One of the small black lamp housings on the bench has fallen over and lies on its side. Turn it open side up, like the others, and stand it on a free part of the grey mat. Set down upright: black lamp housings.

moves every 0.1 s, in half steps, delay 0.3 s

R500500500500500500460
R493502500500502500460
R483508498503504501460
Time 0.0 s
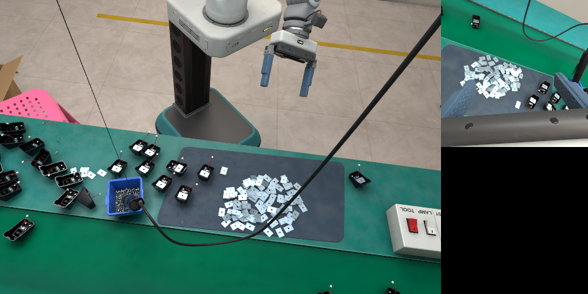C557 R549645387486561422409462487110e529537485

R461518497507508500460
R440530496512512500460
R418542495518514499460
R402550495524518497460
R393554496527518491460
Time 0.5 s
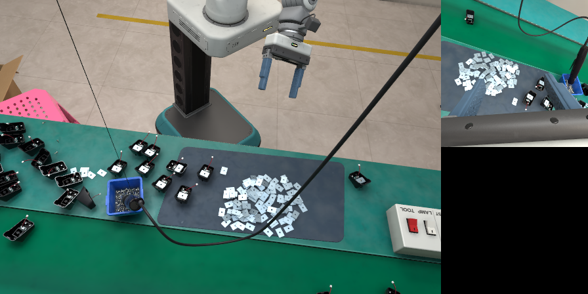C557 R542648386481565426408462490073e528538482

R391556497527518487461
R391556497523518484500
R392554494518516480500
R393554491513516479500
R393552491508514479500
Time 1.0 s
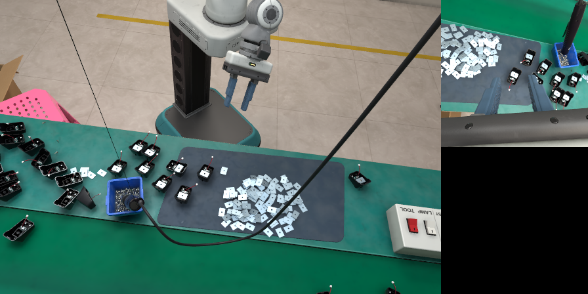C557 R514662384478581446404472497028e521540472

R413544493506512483500
R439528494502508487500
R458516495499506491500
R465514495499504494500
R465516495499504494500
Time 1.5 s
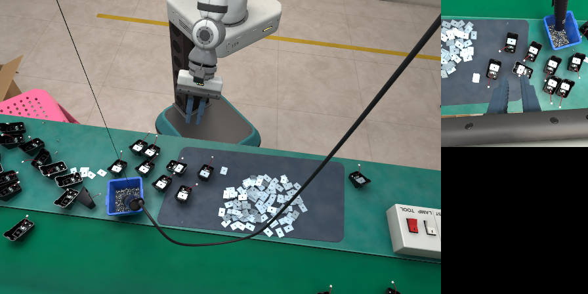C557 R490675382487588454401489506016e507546460

R463518496499504494500
R440528493495508491500
R412542489490510487500
R393550484483510487500
R389550484480510489500
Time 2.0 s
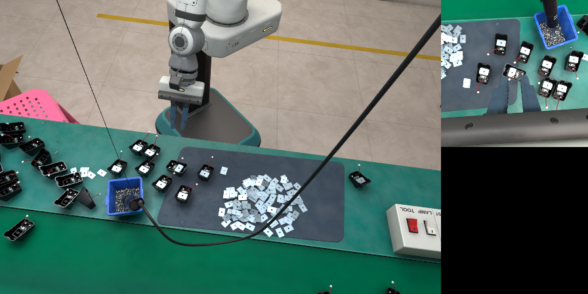C557 R479680380491588454401496511016e499550456

R390546483478510494500
R389546482475510501500
R389548482474510506500
R388548483471510510500
R393548484474510515500
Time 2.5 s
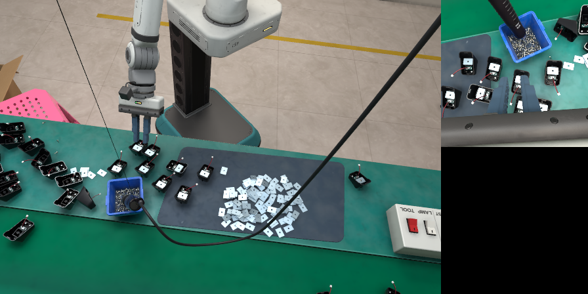C557 R451693375493579439402507519016e477564447

R400546487480510517500
R422536490487508513500
R449524493492506507500
R476512495
hold
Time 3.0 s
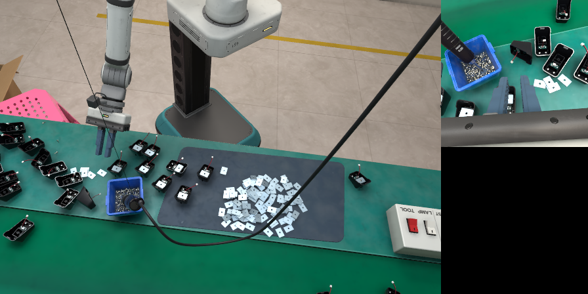C557 R424705371480565426404501527016e460582443

hold
hold
hold
R495508491
R489520481498502501500
R484534470498504501500
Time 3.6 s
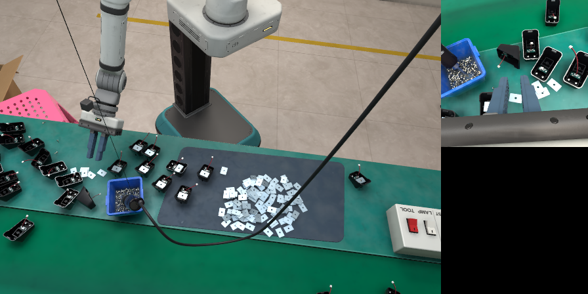C557 R421707371479563426404500528016e458584443

R482540462500506500500
R480544458500506500500
R482542457
R484538461
R486532464500502500500
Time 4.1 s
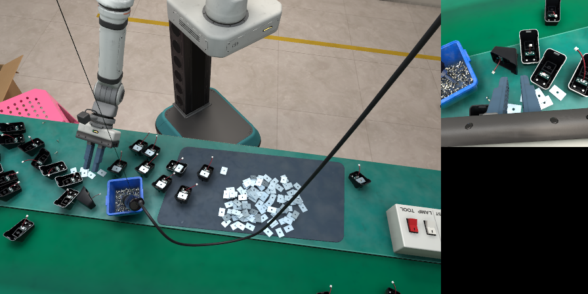C557 R417715363476563426405500531016e457594437

R490526471
R491520477
R494512485
R497508490
hold
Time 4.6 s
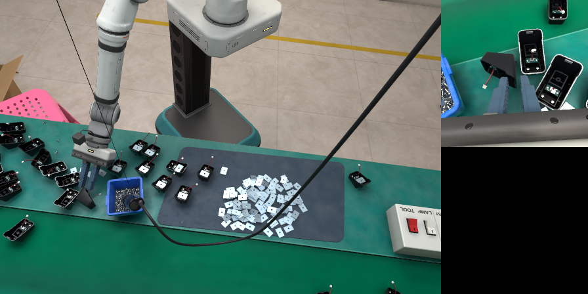C557 R414723354475563426405500532016e456605433

hold
R498498501500500500493
hold
R500500500500500500493
R500500500
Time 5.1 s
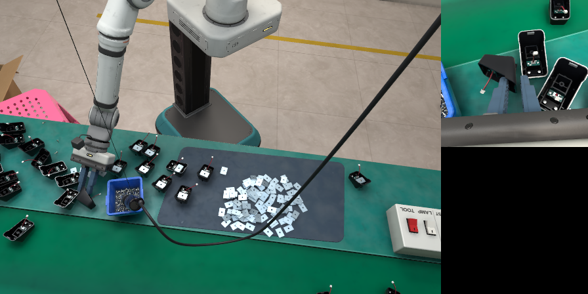C557 R414724353475563426405500532016e456606432

R500500500500500500497
hold
R500500500500500500497
hold
hold
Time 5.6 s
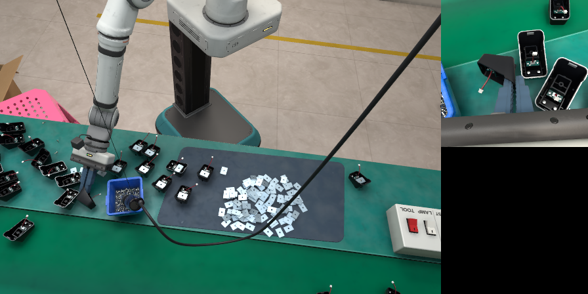C557 R413724353475563426405500532004e456606432

hold
R502484503
R505464509
R515434517
R529412525497504495500
R557406529493512481500
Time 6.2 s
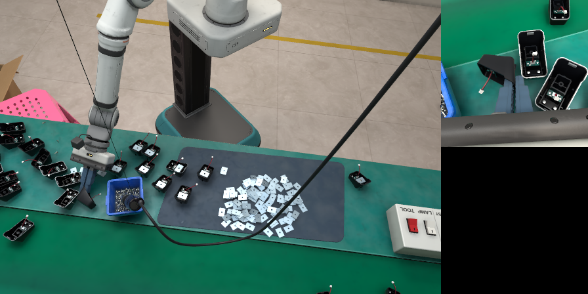C557 R414722353475563426405500532003e457603433

R585416531490522464500
R610438528487532450500
R622458526486538441500
R626474525488540435500
R627480523489540434500
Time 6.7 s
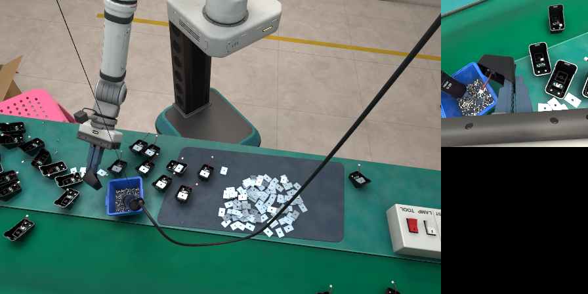C557 R428701360477563426411518543003e467580439

R630486523492542435500
R630492523495542436500
R630496523497544437500
R627496523500544437500
R627498523501544439500
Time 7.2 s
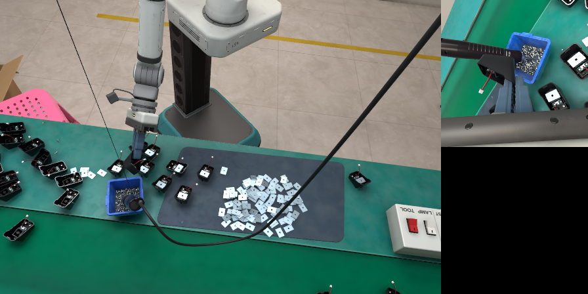C557 R461695367487567426457563564003e484568440

R628500524502544441500
R628502524505546441500
R628502524508548442500
R626508525510548443500
R625512526511548445500
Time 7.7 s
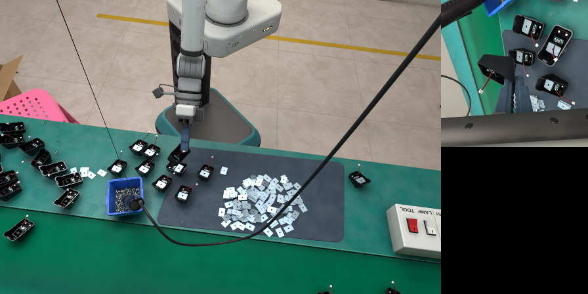C557 R494695374497572431523568569003e503562439

R623522528512550446500
R619532525513548451500
R598556521511536463500
R570576517509524476500
R537580508505512488500
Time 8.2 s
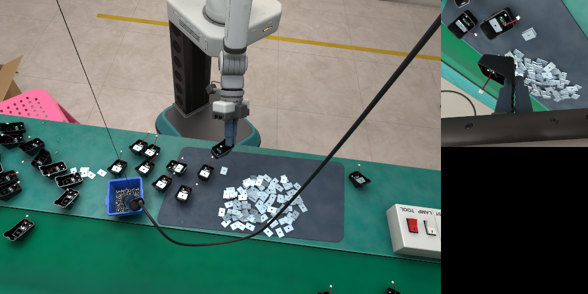C557 R527698382505578438578536551003e524562438

R516570504
R503550501499500498500
R498530501
R498514501
hold
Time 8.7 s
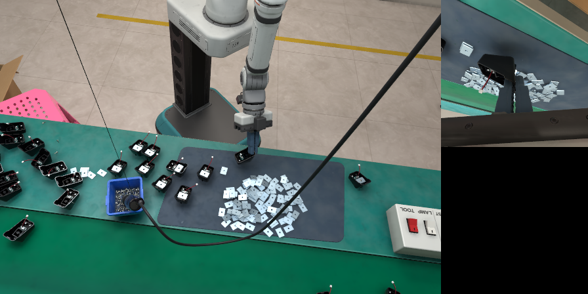C557 R540716385507581442590520540003e534577427

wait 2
R500500500
R500504500
R500508500
R500510500
R500510500
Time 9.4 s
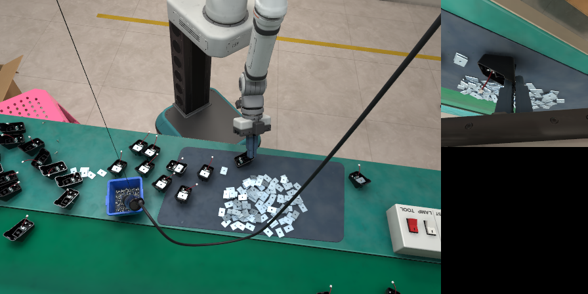C557 R540719385508581441590520540003e534579425

R500498500
hold
hold
hold
hold
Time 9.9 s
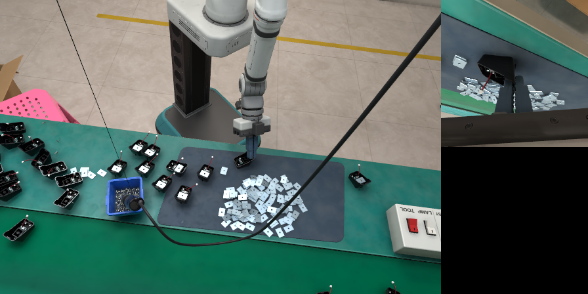C557 R540720385508581441590520540003e534580425

hold
R500500500500500500514
hold
hold
hold
R498494504
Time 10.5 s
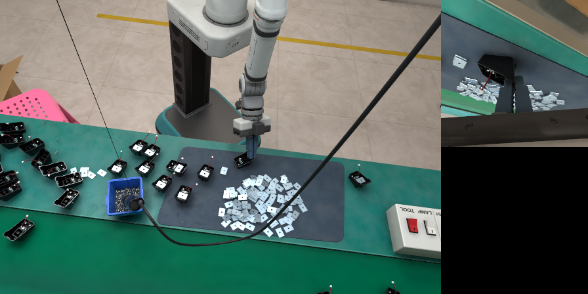C557 R540720385508581441590520540012e534580425

R497484511
R497468523500500500516
R497450534
R497434541500500500535
R495422542
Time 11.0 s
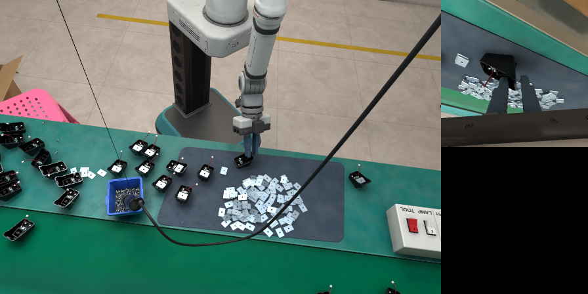C557 R539717387508581441590520540025e533577427

R496426537500500500524
R497440527
R498462517
R500482507
hold
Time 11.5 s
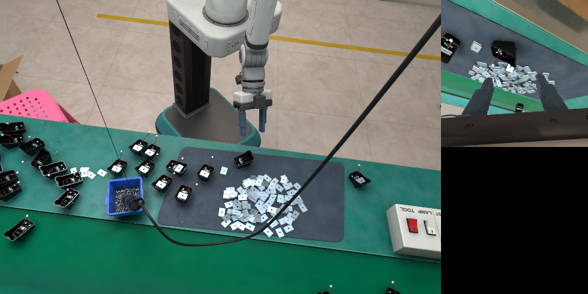C557 R538699397508581441590520540066e531560442

hold
hold
hold
hold
hold
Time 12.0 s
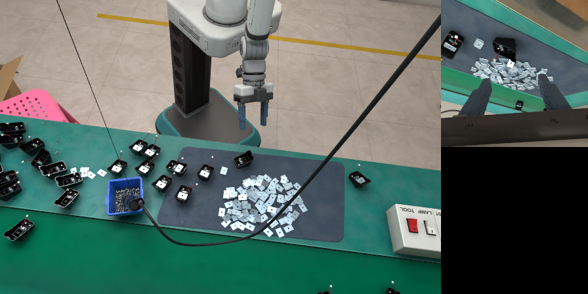C557 R538697398508581441590520540066e531557445

hold
hold
hold
hold
